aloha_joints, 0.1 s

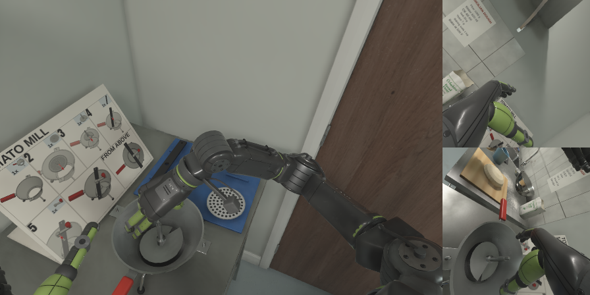R joints 70 36 -47 106 73 -81 -20, 516 -102 173, 33 -8 -94, 30 95 3, 96, tips 15 -12 123, 24 106 124, 6 106 125, -10 41 66, -21 39 59. L joints 58 30 -30 135 9 -77 132, 497 97 413, 64 -76 12, -75 -65 -10, 96, tips 15 12 123, 21 -106 124, 4 -106 125, -13 -107 122, -28 -104 102. Torso joints 430. Camera 239 135 727, 35 -64 -68, -84 -54 7
[1.007, 0.523, -0.523, 2.359, 0.157, -1.352, 2.296, 1.00, 0.015, 0.012, 0.123, 0.021, -0.106, 0.124, 0.004, -0.106, 0.125, -0.013, -0.107, 0.122, -0.028, -0.104, 0.102, 1.224, 0.633, -0.819, 1.843, 1.277, -1.422, -0.352, 1.00, 0.015, -0.012, 0.123, 0.024, 0.106, 0.124, 0.006, 0.106, 0.125, -0.010, 0.041, 0.066, -0.021, 0.039, 0.059, 0.430]

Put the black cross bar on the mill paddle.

[1.008, 0.523, -0.523, 2.359, 0.157, -1.352, 2.296, 1.00, 0.015, 0.012, 0.123, 0.021, -0.106, 0.124, 0.004, -0.106, 0.125, -0.013, -0.107, 0.122, -0.028, -0.104, 0.102, 1.225, 0.637, -0.820, 1.841, 1.266, -1.422, -0.339, 1.00, 0.015, -0.006, 0.123, 0.024, 0.101, 0.125, 0.006, 0.103, 0.125, -0.010, 0.041, 0.066, -0.021, 0.039, 0.059, 0.430]
